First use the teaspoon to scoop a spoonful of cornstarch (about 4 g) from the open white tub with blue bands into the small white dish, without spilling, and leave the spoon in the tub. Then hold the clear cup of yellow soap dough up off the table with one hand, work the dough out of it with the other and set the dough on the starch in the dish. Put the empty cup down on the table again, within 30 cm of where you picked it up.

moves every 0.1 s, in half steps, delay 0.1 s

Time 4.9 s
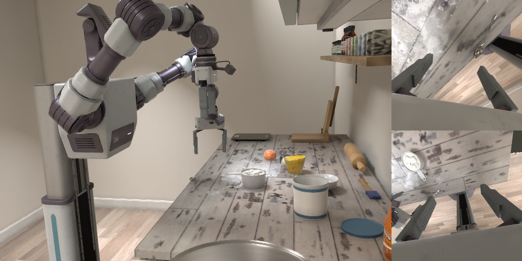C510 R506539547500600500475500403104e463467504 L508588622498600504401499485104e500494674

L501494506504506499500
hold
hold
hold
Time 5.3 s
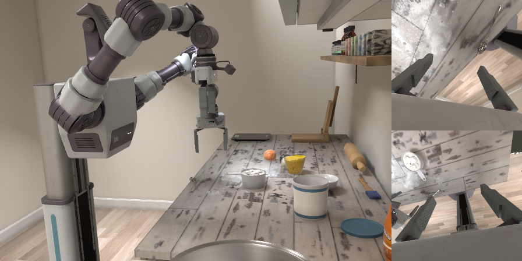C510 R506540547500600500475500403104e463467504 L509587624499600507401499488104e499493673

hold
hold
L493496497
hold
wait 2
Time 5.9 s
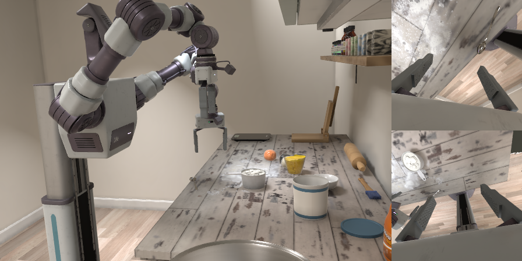C510 R506540547500600500475500403104e463467504 L508587624499600507401499488104e499492673

R483500464e483496473 L484510470500500498460
R471500432e458488447 L471522442500498498460
R465498409e440480438 L462528426502498500460
R464498407e436478449 L463528423502498500460
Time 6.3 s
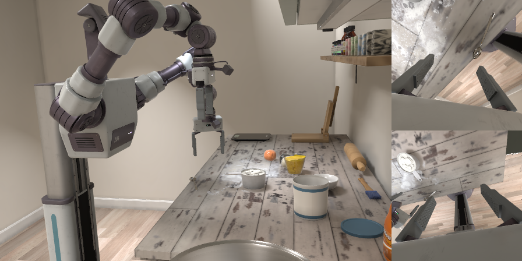C510 R502540537500600500475500403104e455464495 L504591615499600507401500487090e505492663

R466498413e435478457 L464528429500498500460
R465498419e441488456 L465530433498498500460
R467498421e448498453 L468532437498498500460
R467500419e454506452 L468538437498500500466
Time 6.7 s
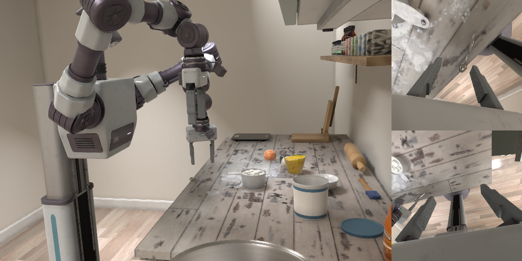C510 R495540519500600500475500403104e442462485 L498597601499600507401500486055e511495645

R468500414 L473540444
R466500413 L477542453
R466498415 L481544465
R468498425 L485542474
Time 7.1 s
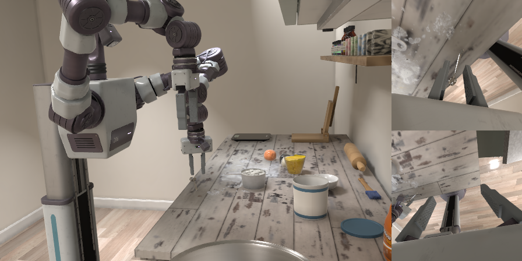C510 R489540501500600501475501403104e433464475 L493606591499600507401500486030e515502631

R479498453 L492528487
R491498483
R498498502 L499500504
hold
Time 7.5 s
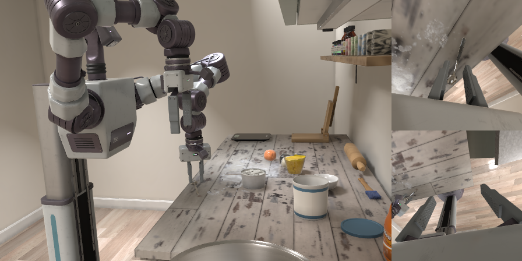C510 R487540495500600500475500403104e429465472 L492610589499600507401500486030e516505628

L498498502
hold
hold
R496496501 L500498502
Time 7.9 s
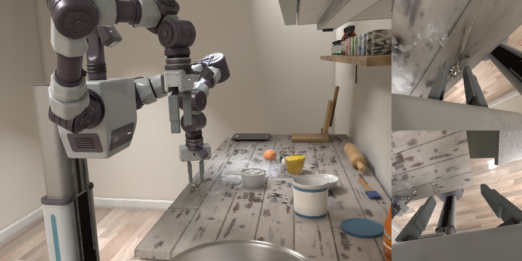C510 R487540495500600500475500403104e430465472 L492609589499600507401500486030e516505628

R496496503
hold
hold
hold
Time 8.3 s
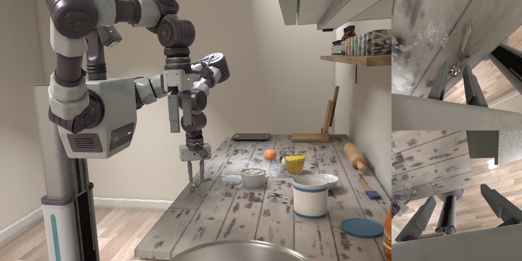C510 R487540495500600500475500403104e429465472 L493609589499600507401500486030e516505628

hold
L500502467500498500494e498500466
L504506434e497504438
L507510415e494510422
L505514420
